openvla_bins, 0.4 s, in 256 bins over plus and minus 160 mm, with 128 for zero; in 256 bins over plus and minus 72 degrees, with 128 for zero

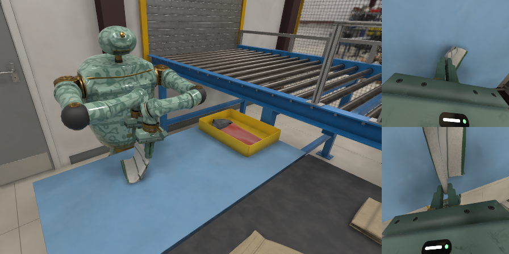R -263 61 1041, -14 92 37, -83 10 -55, 12. L -182 121 929, -14 92 37, -83 10 -55, 4. Base. Camera 655, 3 -89 -46

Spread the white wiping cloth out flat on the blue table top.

122 101 54 121 113 120 14 136 93 66 122 113 119 0 128 128 128
